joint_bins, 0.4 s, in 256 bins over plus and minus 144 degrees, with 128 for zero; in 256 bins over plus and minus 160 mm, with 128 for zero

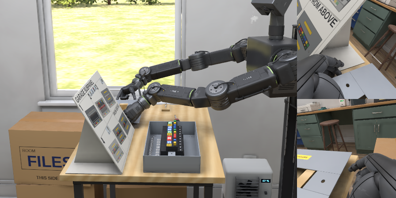R joints 65 47 -74 41 138 -41 -12, 683 -372 18, 16 73 -67, 98 -21 0, 61, tips 13 -11 103, 13 89 104, 5 36 62, -9 34 56, -18 32 50. L joints 66 -4 -69 46 8 -60 146, 744 -38 38, 65 -50 -57, -47 -85 22, 81, tips 13 10 103, 19 -100 99, 2 -89 105, -11 -96 100, -24 -89 85. Torso joints 650. Base. Camera 861 1698 619, -14 -95 -27, -99 15 -1

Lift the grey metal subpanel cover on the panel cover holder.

128 128 128 129 127 129 129 192 128 128 128 128 128 128 128 128 128 128 128 128 128 128 128 127 132 128 134 131 130 127 255 128 128 128 128 128 128 129 127 128 128 128 128 128 128 128 128 128 128 128
